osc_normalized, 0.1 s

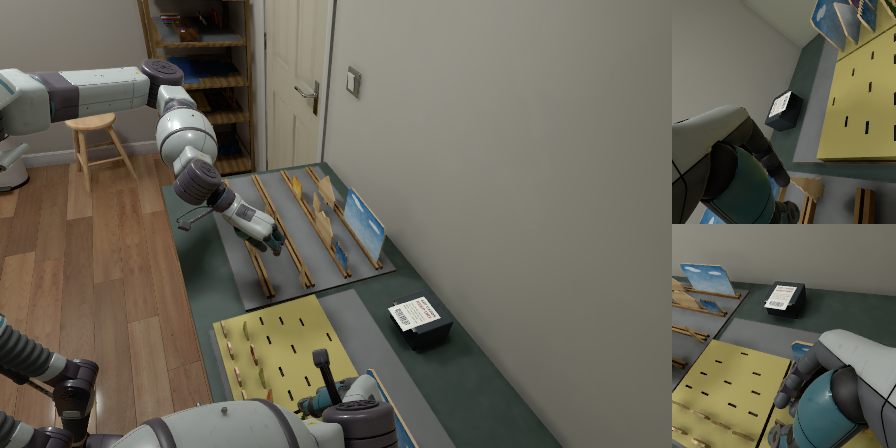R 747 -278 229, -53 39 -76, 82 45 -34, 19, tips 21 38 153, 30 78 154, 6 78 154. L 653 180 156, 32 26 -91, -86 47 -17, 8, tips 21 -38 153, 24 -78 155, 9 -55 93. Base. Camera 685 -618 881, 13 77 -62, 99 -10 9

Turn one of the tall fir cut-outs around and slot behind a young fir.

[0.000, 0.000, 0.000, 0.000, 0.000, 0.000, 0.67, 0.000, 0.000, 0.000, 0.000, 0.000, 0.000, 0.000, 0.000, 0.000, -0.046, 0.129, 0.000, -0.001, 0.005, 0.220, 0.86, 0.000, 0.000, 0.000, 0.000, 0.000, 0.000, 0.000, 0.000, 0.000, 0.000, 0.000, 0.000]
